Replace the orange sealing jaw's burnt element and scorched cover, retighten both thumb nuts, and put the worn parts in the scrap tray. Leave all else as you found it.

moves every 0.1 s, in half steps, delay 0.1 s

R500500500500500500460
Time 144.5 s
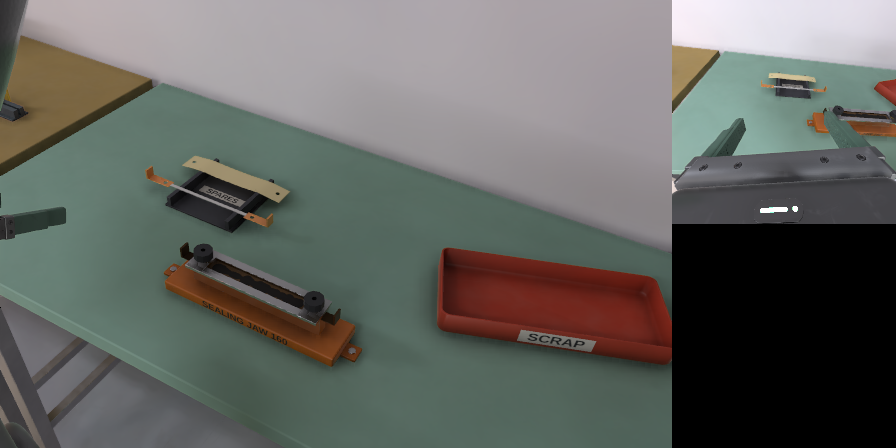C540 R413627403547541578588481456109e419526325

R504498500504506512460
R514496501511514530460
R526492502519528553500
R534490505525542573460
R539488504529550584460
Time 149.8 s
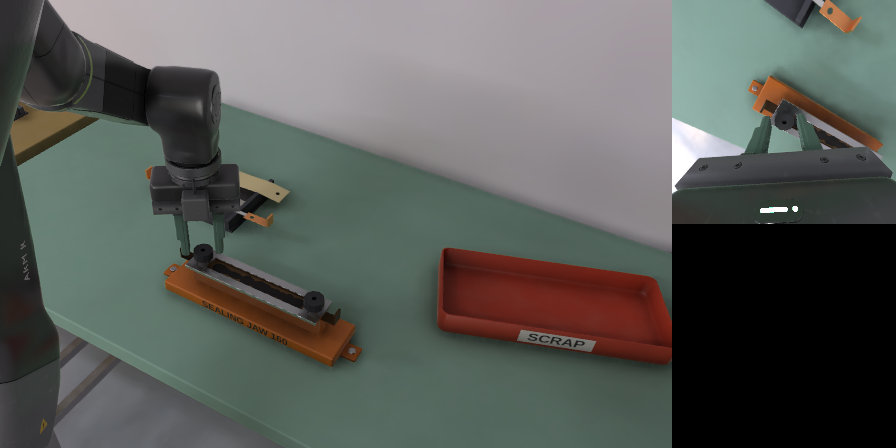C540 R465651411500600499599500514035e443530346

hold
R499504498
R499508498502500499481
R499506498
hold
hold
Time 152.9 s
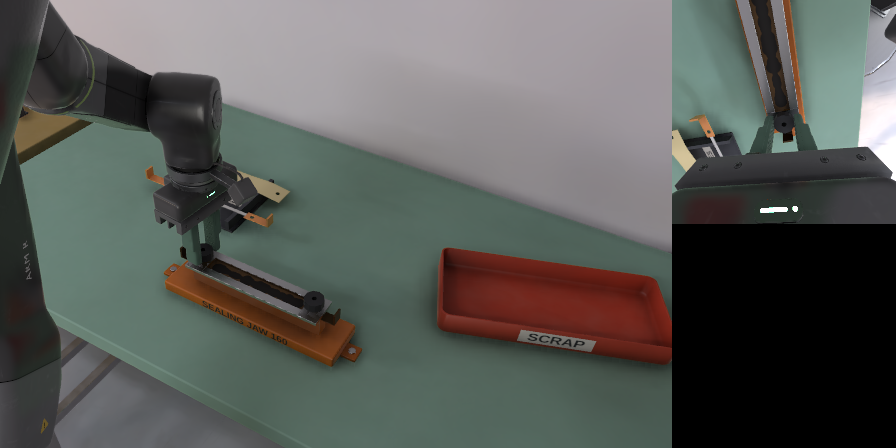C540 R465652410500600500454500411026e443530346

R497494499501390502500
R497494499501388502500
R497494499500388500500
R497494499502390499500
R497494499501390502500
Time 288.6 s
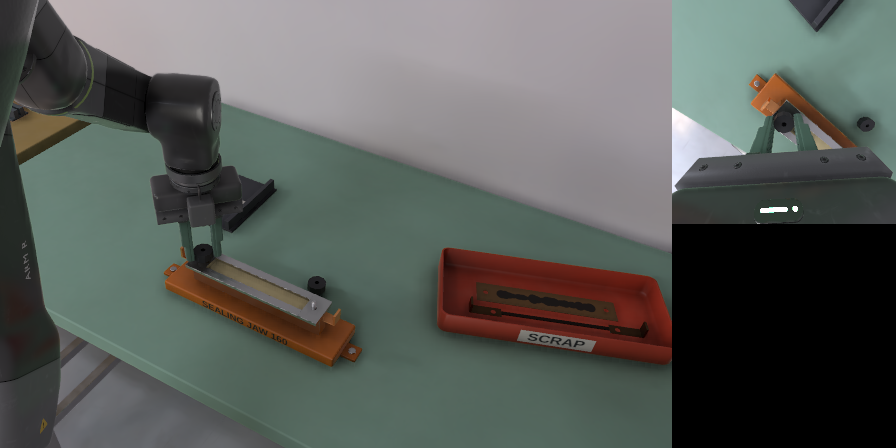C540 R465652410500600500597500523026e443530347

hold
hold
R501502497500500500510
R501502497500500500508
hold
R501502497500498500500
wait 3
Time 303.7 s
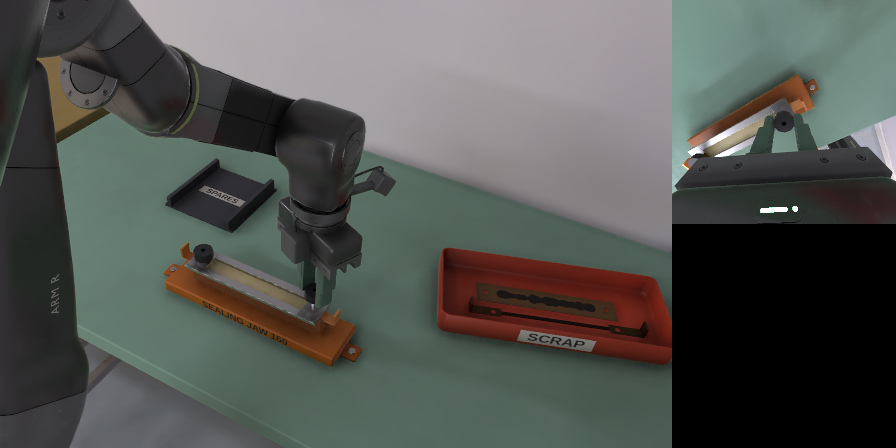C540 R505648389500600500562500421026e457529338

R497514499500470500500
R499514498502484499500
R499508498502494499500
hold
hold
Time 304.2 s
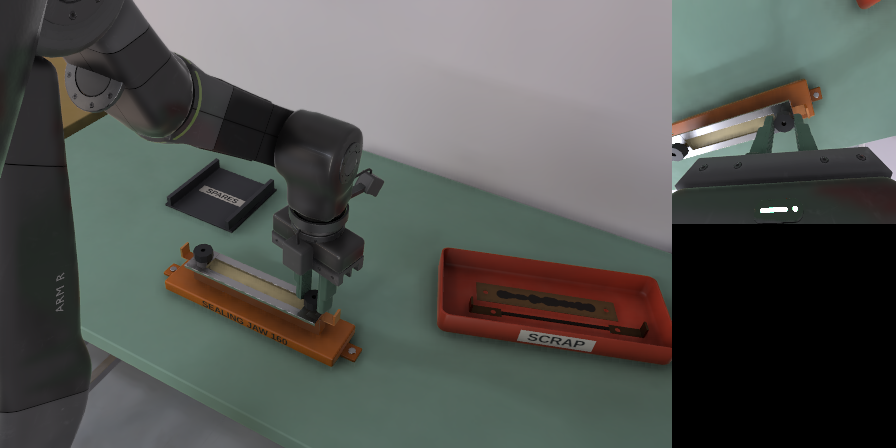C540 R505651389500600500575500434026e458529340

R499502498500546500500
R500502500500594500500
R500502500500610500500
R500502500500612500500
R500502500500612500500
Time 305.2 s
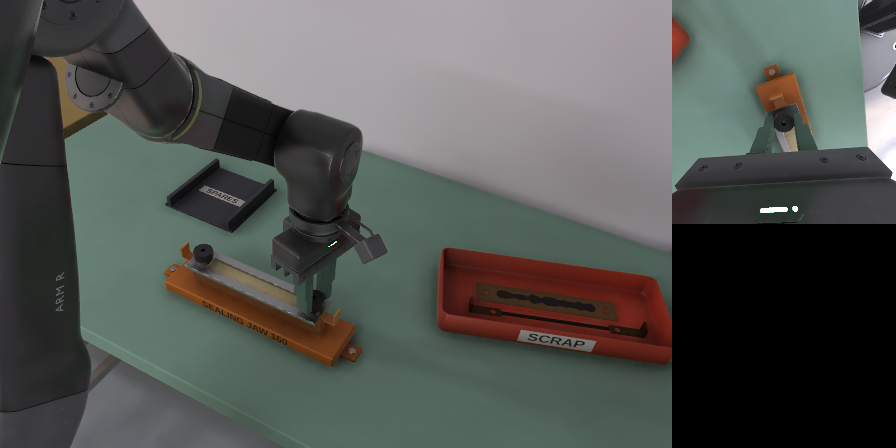C540 R505651389500600500425500433026e458529340

R499502498500614500500
R499502498500614500500
R501502497500612500500
R499502498500612500500
R499502498500612500500
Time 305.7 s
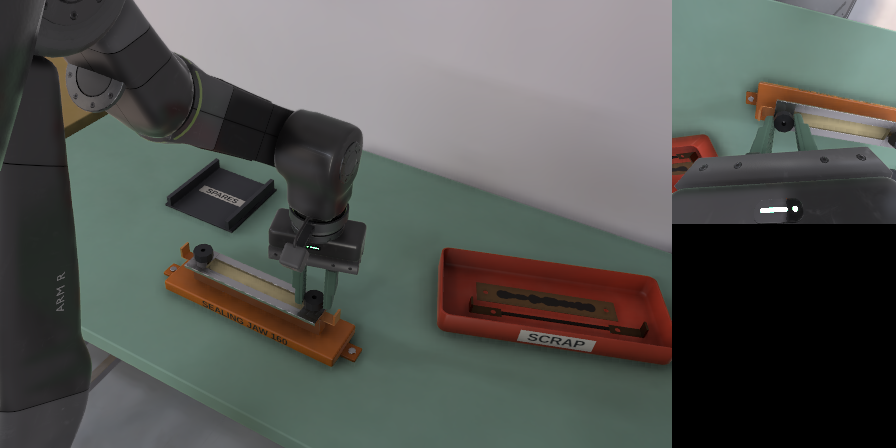C540 R505652389500600500405500531026e458530340

R499502498500614500500
R499502498500614500500
R499502498500612500500
R499502498500612500500
R499502498500614500500
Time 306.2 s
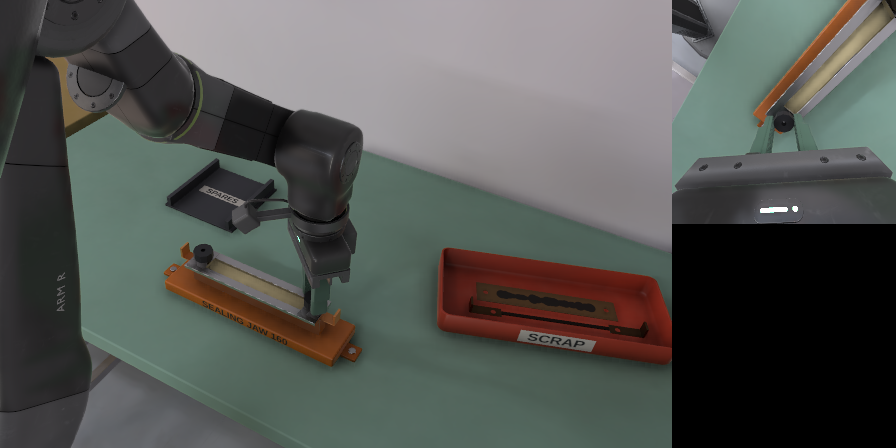C540 R505652389500600500479500598026e459530340

R499502498500614500500
R499502498500612500500
R499502498500612500500
R499502498500612500500
R499502498500614500500
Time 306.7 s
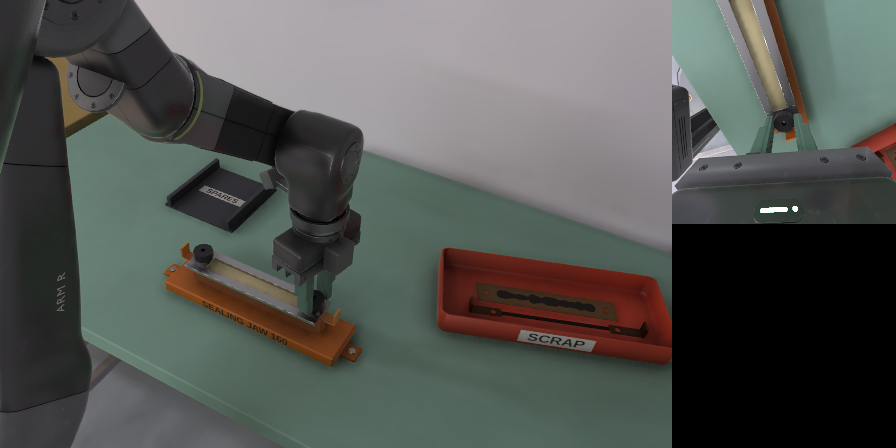C540 R505652389500600500574500567026e459530340

R499502498500614500500
R500502500500612500500
R500502500500604500500
R500502500500566500500
R500502500500526500500
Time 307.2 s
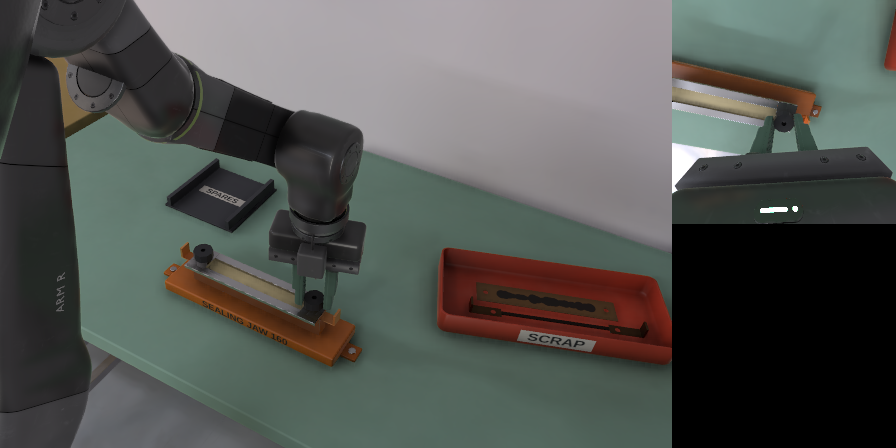C540 R505652389500600500597500476026e459530340

hold
hold
R500502500500500500510
R500502500500500500508
hold
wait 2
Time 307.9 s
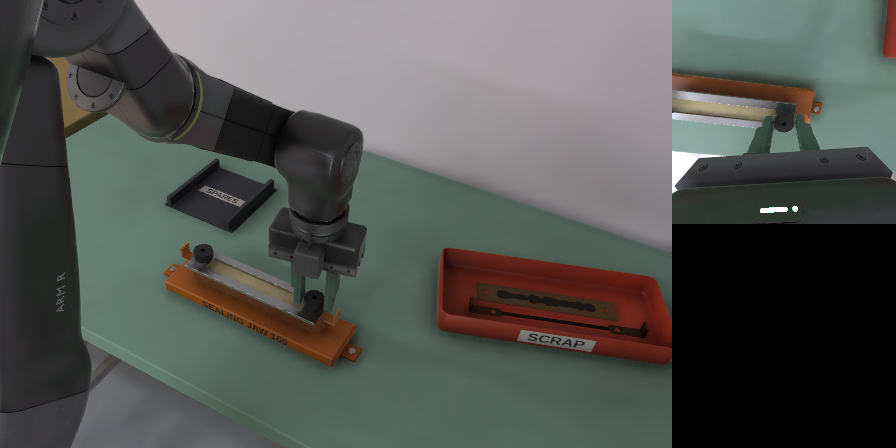C540 R505652389500600500596500472034e459530340

hold
R499498498500494500500
R499498498500456500500
R497496499500416500500
R497496499502396499500
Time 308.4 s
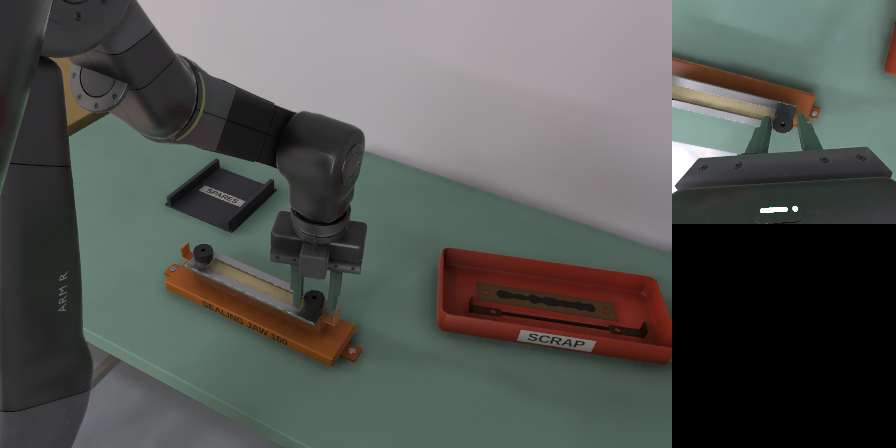C540 R505652389500600500599500485034e459530340

R497498499502392499500
R499498498500394500500
R499498498500394500500
R499500498500392500500
R497500499500392500500
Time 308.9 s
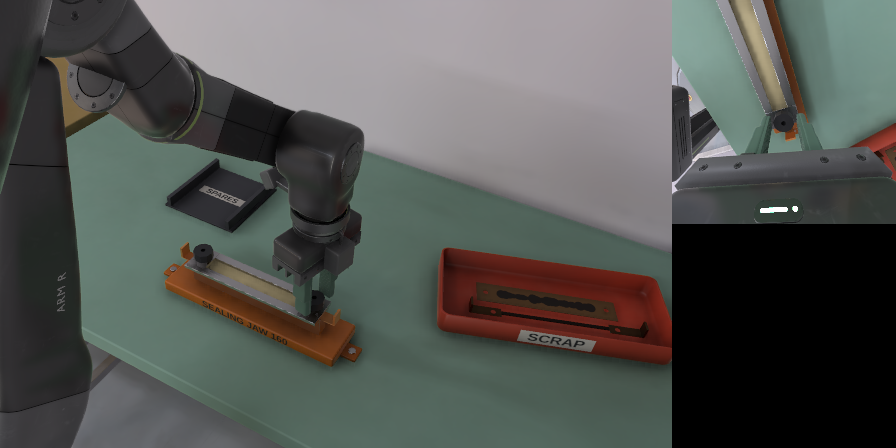C540 R505652389500600500559500581034e459530340

R497498499500394500500
R499498498500394500500
R499500498500392500500
R500500500500392500500
R498498501500394500500
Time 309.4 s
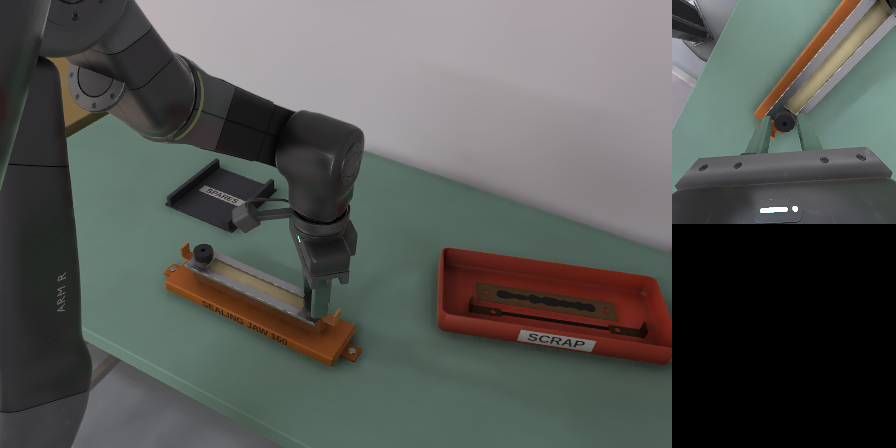C540 R505652389500600500462500593034e459530340

R497498499502394499500
R499500498502392499500
R499500498500392500500
R499498498500394500500
R499498498500394500500
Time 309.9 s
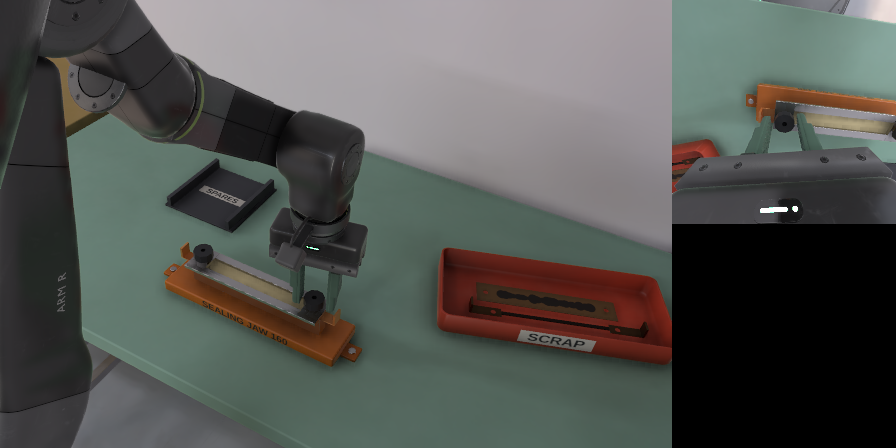C540 R505652389499600500402499517034e459530340

R499498498499392498500
R498500501501392497500
R497500499502394499500
R499500498500394500500
R499498498500394500500
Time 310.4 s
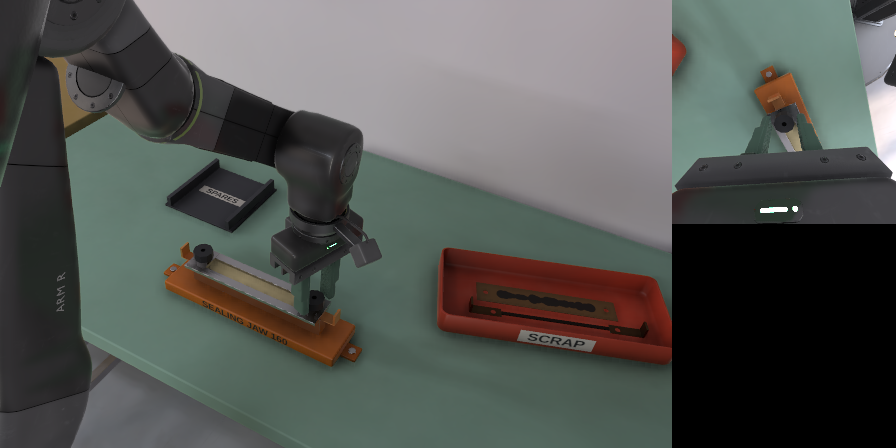C540 R505652389500600500433500426034e458529340

R497498499500392500500
R497498499500392500500
R499500498500394500500
R500500500500394500500
R500500500502400499500
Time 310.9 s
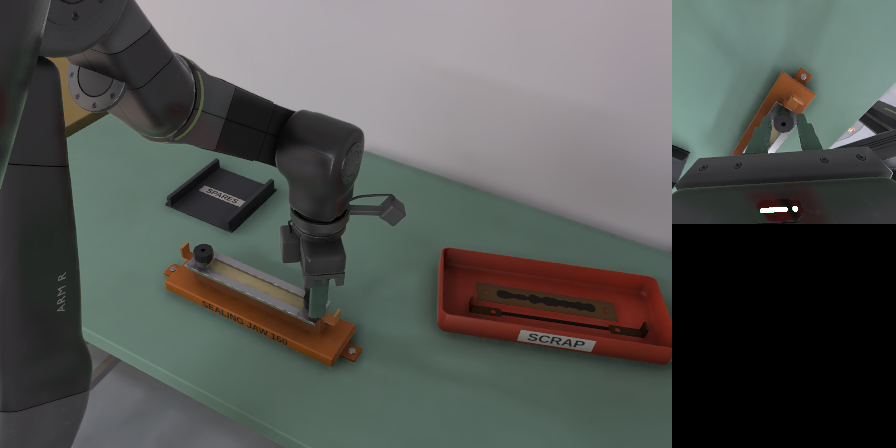C540 R505652389500600500527500404034e459530340

R497498499502438499500
R497498499500478500500
hold
R499500498500500500481
hold
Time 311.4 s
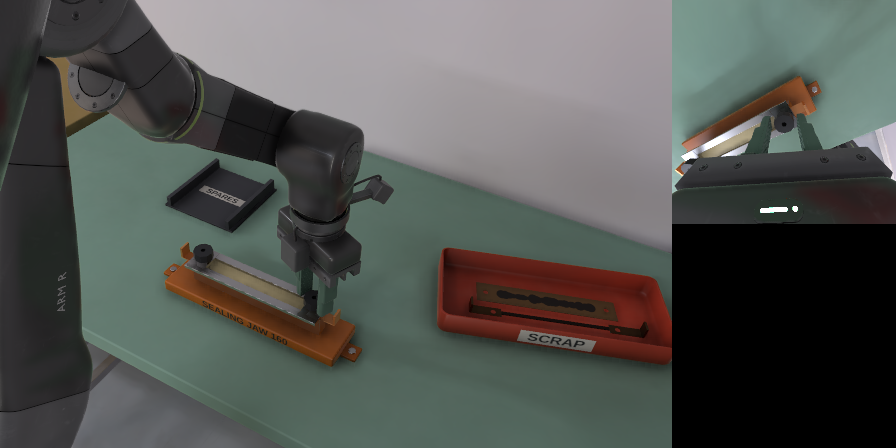C540 R505652389500600500561500421034e459530340

hold
hold
hold
hold
R499498498500508500500
R499500498500546500500
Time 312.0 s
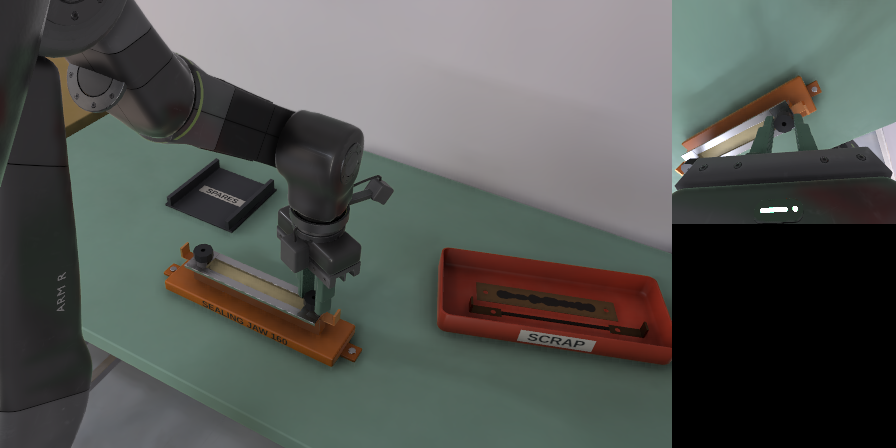C540 R505652389500600500560500420026e459530340

R499502498500584500500
R499502498500602500500
R499502498500606500500
R499502498500608500500
R499502498500608500500
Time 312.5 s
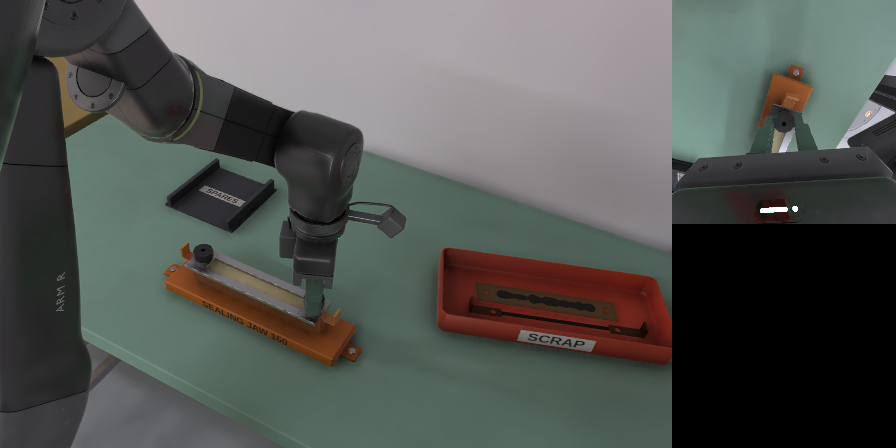C540 R505652389500600501482501402026e459530340

R499502498500608500500
R499502498500608500500
R499502498500606500500
R499502498500606500500
R499502498500608500500
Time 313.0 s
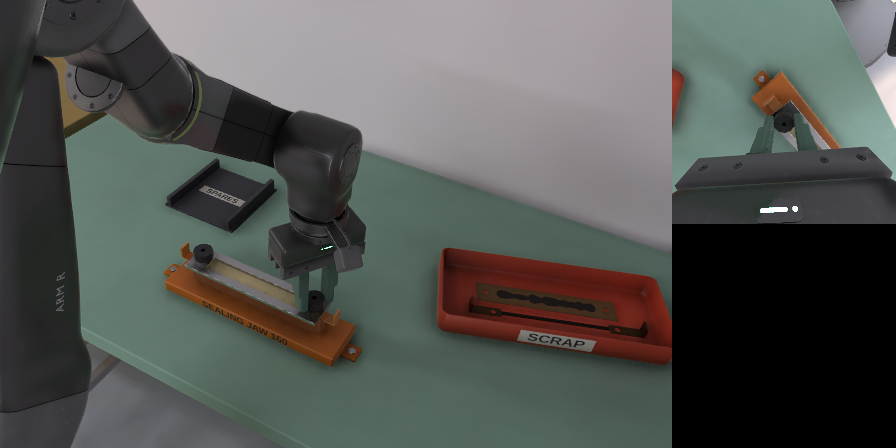C540 R505652389500600500407501462026e458530340

R499502498501608502500
R499502498501608502500
R499502498501608502500
R499502498501606502500
R499502498501606502500
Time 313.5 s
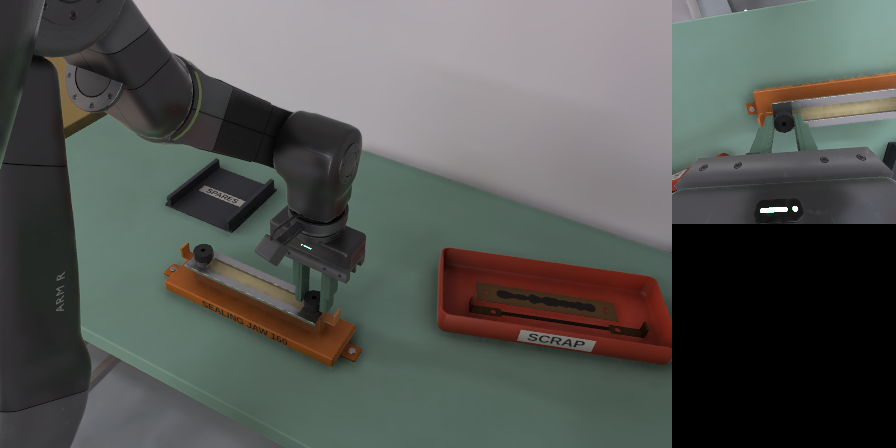C540 R505652389500600500419500559026e458530340

R499502498501608502500
R499502498501608502500
R499502498501608502500
R499502498500608500500
R499502498500606500500
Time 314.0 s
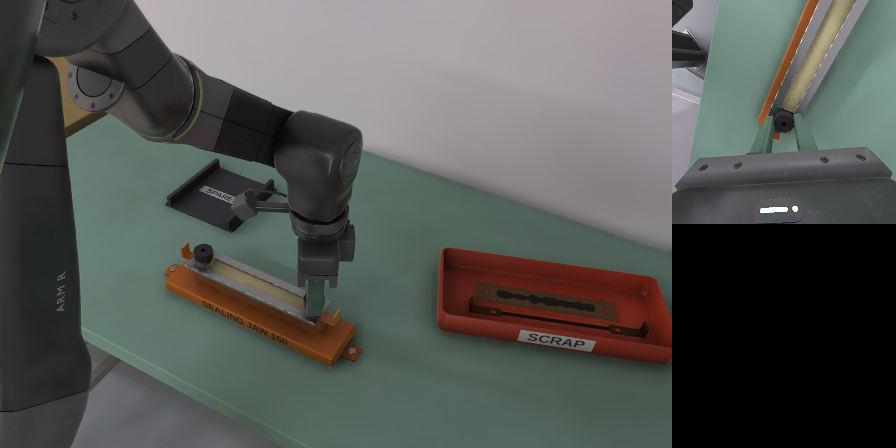C540 R505652389500600500507500600026e459530340

R499502498500606500500
R499502498500608500500
R499502498500608500500
R499502498500608500500
R499502498500608500500
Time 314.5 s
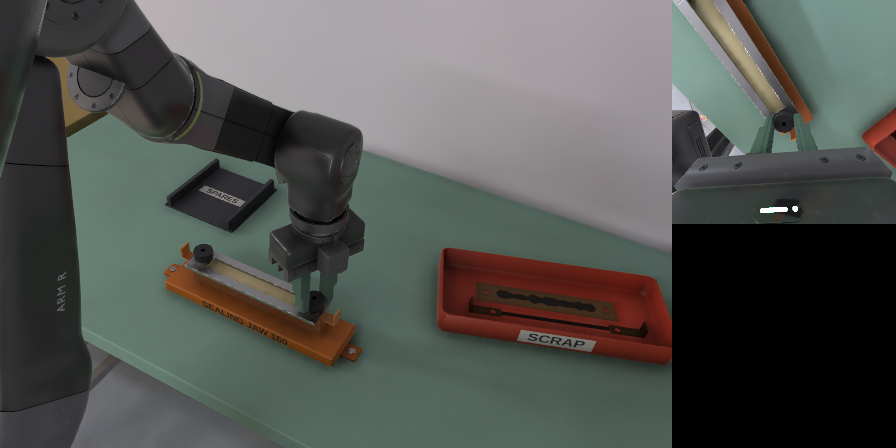C540 R505652389500600500583500556026e459530340

R499502498500606500500
R499502498500600500500
R499502498500564500500
hold
hold
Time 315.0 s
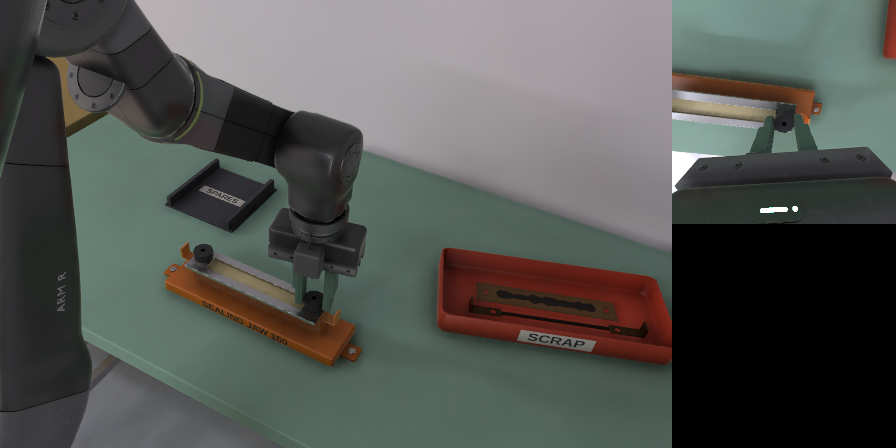C540 R505652389500600500596500471026e459530340

hold
R499502498500500500510
R499502498500500500508
hold
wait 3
R499498498500474500500
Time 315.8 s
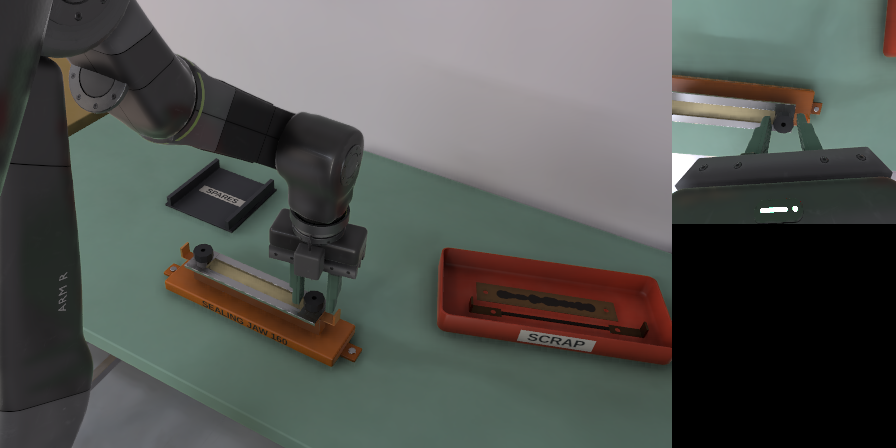C540 R505652389500600500596500471034e459530340

R499496498500432500500
R498496501500404500500
R498498501502394499500
R499498498502392499500
R499498498500394500500
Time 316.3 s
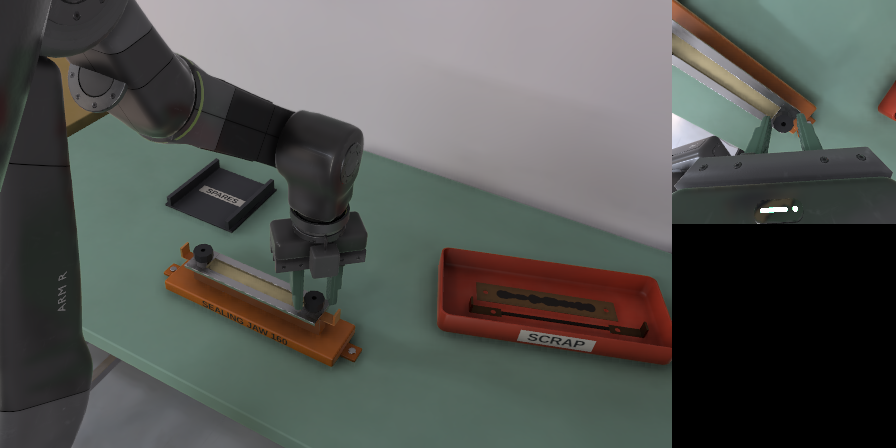C540 R505652389500600500594500533034e459530340

R499500498500394500500
R497500499500392500500
R497498499500392500500
R497498499500394500500
R499500498500394500500
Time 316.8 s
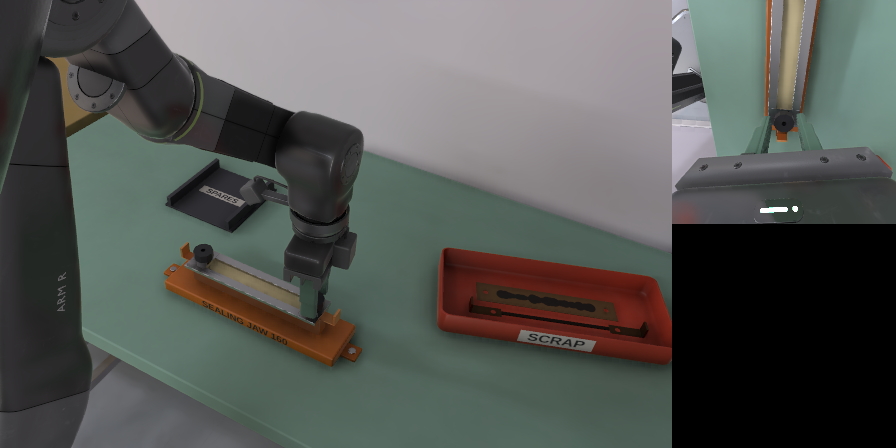C540 R505652389500600500522500598034e459530340

R499500498500392500500
R499498498500392500500
R499498498500394500500
R500500500500394500500
R498500501502392499500
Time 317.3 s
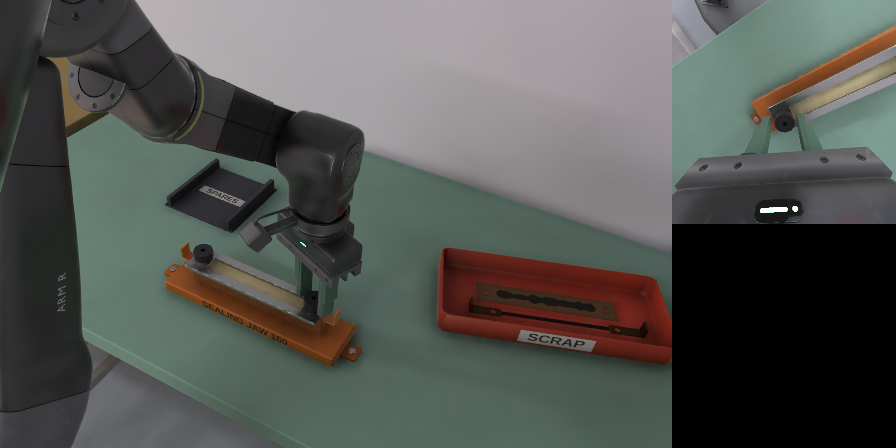C540 R505652389500600500429500571034e459530340

R497498499502392499500
R499498498500394500500
R499500498499394498500
R499500498499392498500
R497498499500392500500
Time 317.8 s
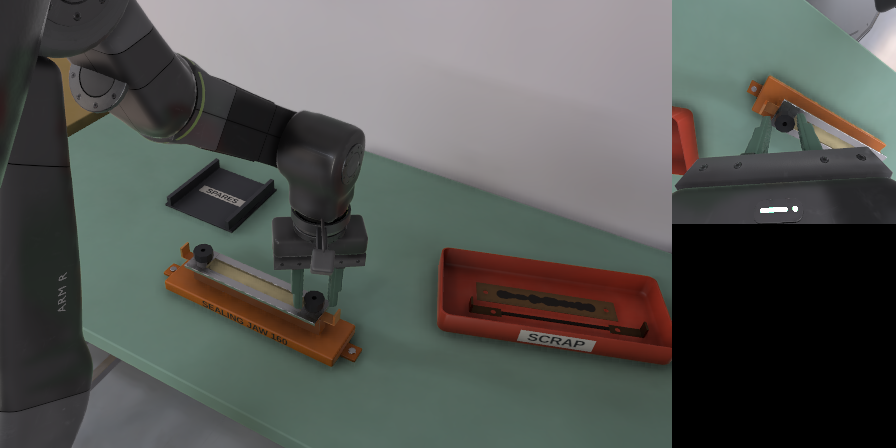C540 R505652389500600500403500478034e459530340

R497498499500394500500
R499500498500394500500
R499500498500394500500
R500498500502392499500
R498498501502392499500
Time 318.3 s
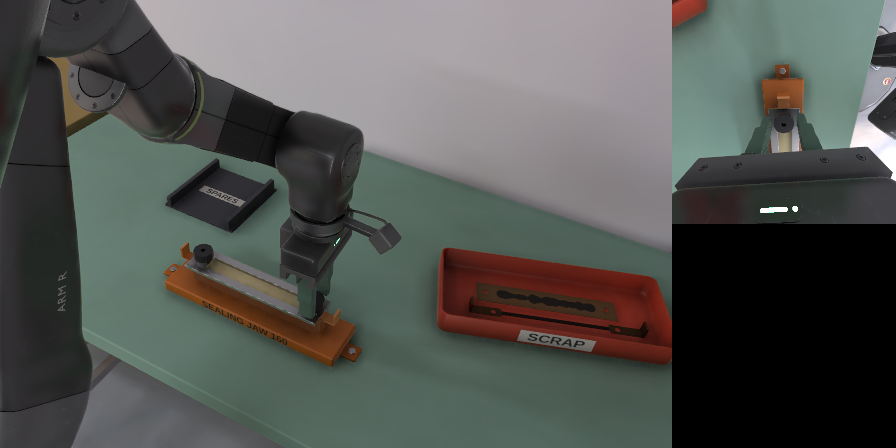C540 R505652389500600500458500409034e459530340

R497498499500394500500
R499500498500394500500
R499500498500416500500
R499500498500460500500
R497498499500490500500
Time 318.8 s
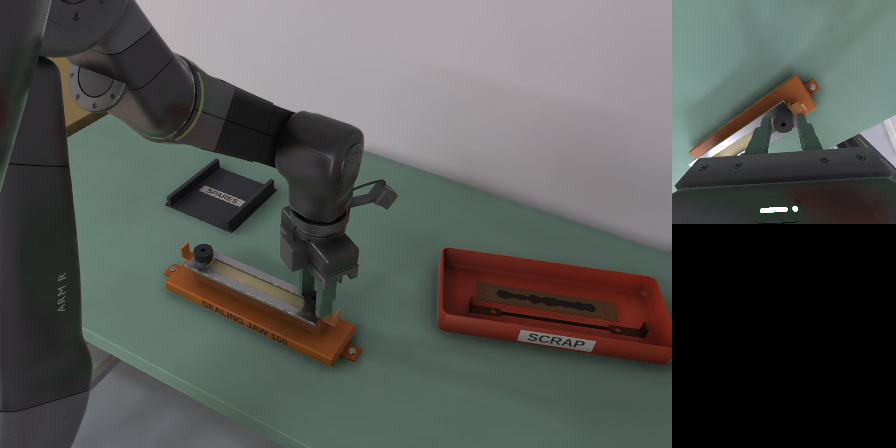C540 R505652389500600500557500418034e459530340

hold
R499498498500500500481
hold
hold
hold
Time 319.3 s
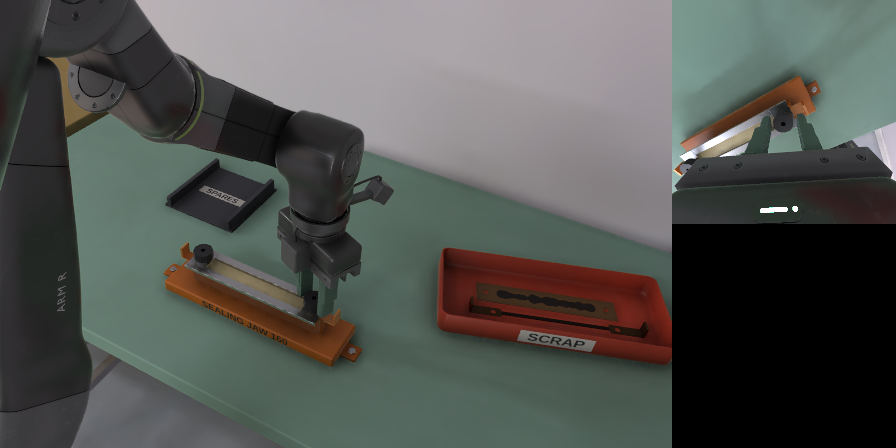C540 R505652389500600500561500421034e459530340

hold
R499500498
R499500498500524500500
R499502498500568500500
R499502498500598500500
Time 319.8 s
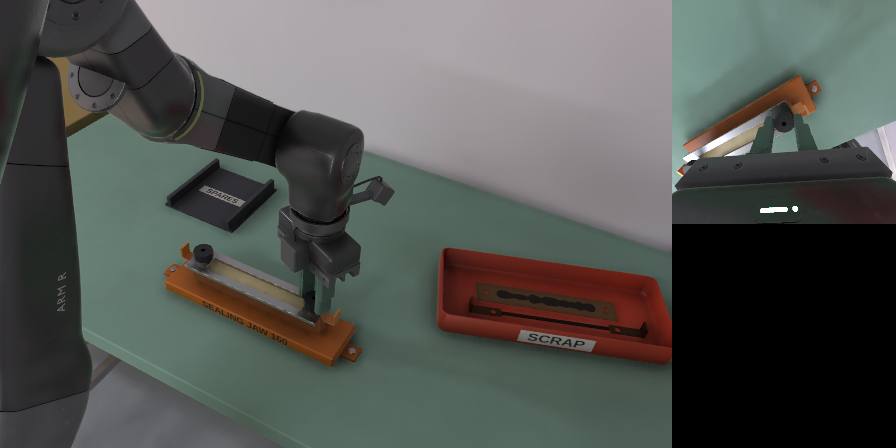C540 R505652389500600500555500417026e459530340

R499504498500606500500
R499504498500608500500
R499504498500608500500
R499504498500608500500
R499504498500608500500
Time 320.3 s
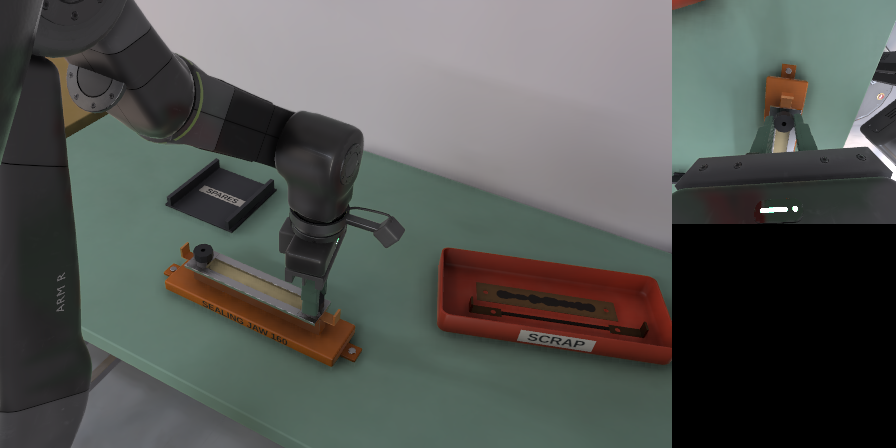C540 R505652389500600500463500407026e459530340

R499504498500608500500
R499504498500608500500
R499504498500608500500
R499504498500608500500
R500504500500608500500
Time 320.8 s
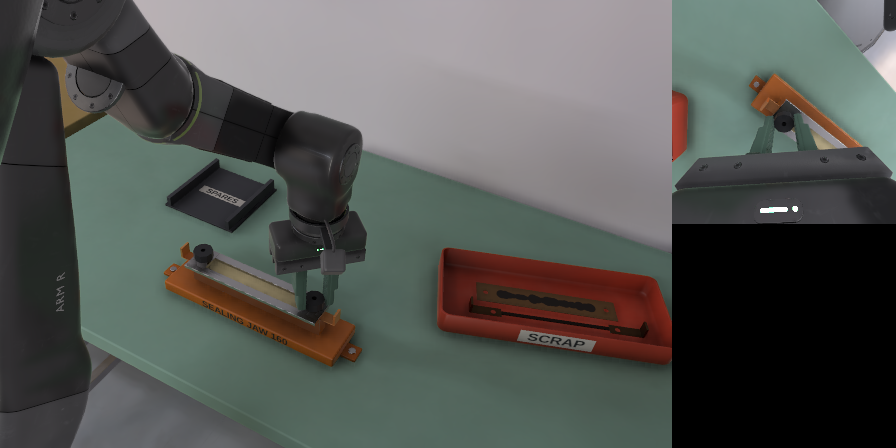C540 R505652389500600500402500482026e458530340

R500504500501606502500
R500504500501606502500
R500504500500608500500
R500504500500608500500
R500504500501608502500
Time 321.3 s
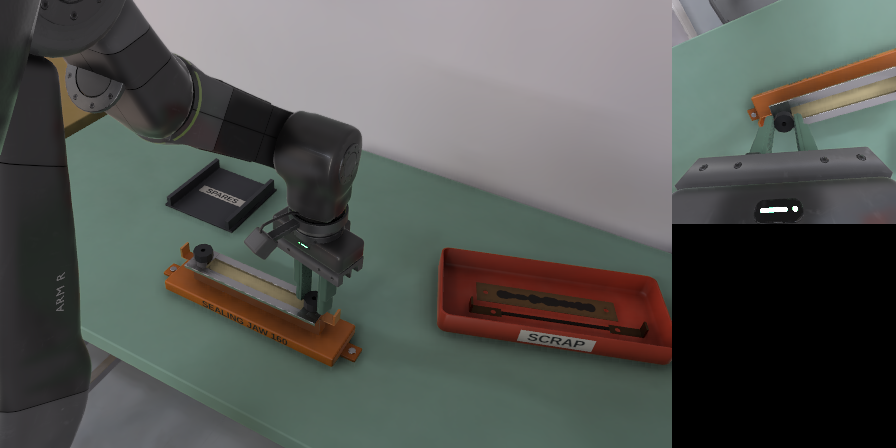C540 R505652389500600500432500573026e458530340

R500504500501608502500
R499504498500608500500
R499504498500608500500
R501504497500608500500
R501504497500608500500
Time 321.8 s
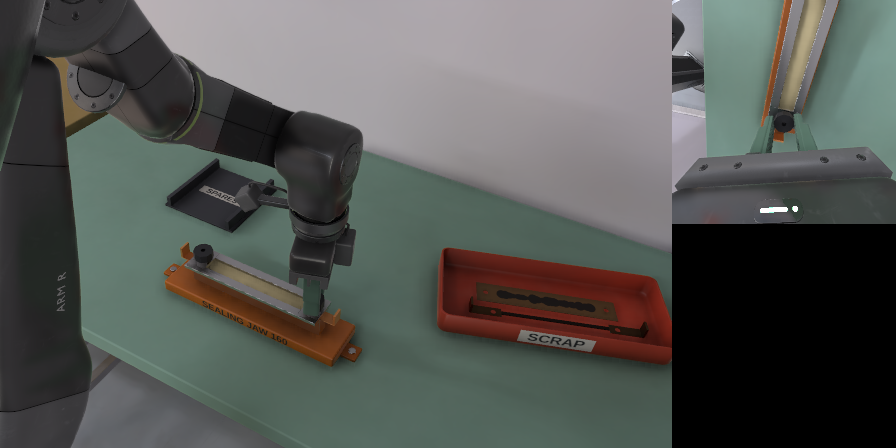C540 R505652389500600500526500597026e459530340

R501504497500608500500
R499504498500608500500
R499504498500608500500
R499504498500608500500
R499504498500608500500
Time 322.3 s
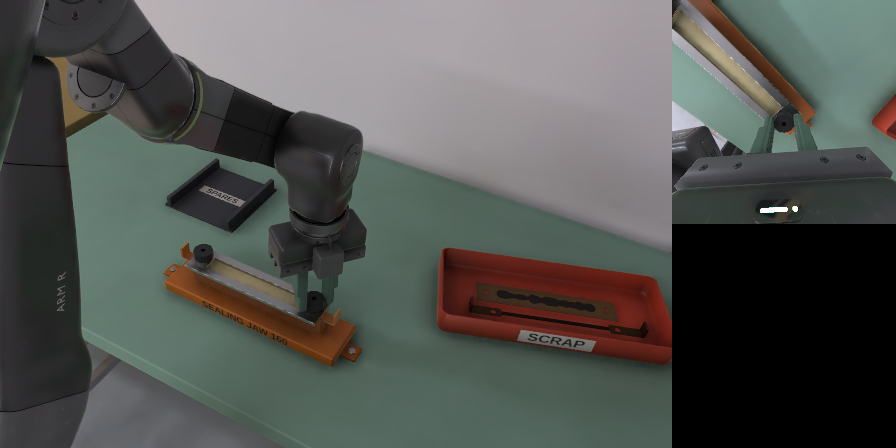C540 R505652389500600500592500539026e459530340

R499504498500584500500
R499504498500540500500
R499504498500512500500
hold
hold
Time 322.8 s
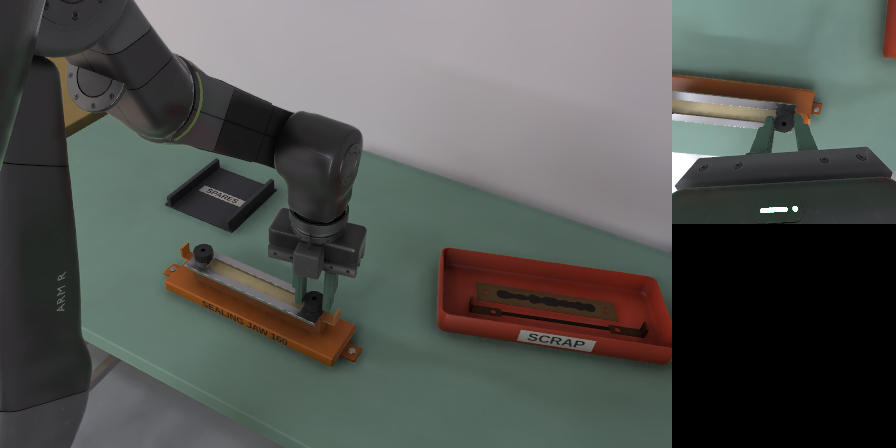C540 R505652389500600500596500471026e459530340

R499504498500498500510
R499504498500498500508
hold
hold
R499498498500476500500
R499496498500434500500
